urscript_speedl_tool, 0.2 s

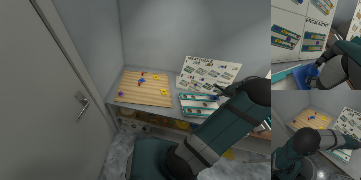R 681 610 450, -4 98 19, 90 -5 44, 10, tips 16 28 124, 15 64 126, 7 44 69. Base. Camera 678, 0 76 65, 100 0 0

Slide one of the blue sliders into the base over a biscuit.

speedl(in_tool([-0.004, 0.001, 0.011, -0.32, 0.03, -0.09]), a=5)
rq_move(255)
set_thumb([0.000, 0.000, 0.000])
set_index([0.000, 0.000, 0.000])
set_middle([0.000, 0.000, 0.000])
set_base([0.000, 0.000, 0.00])
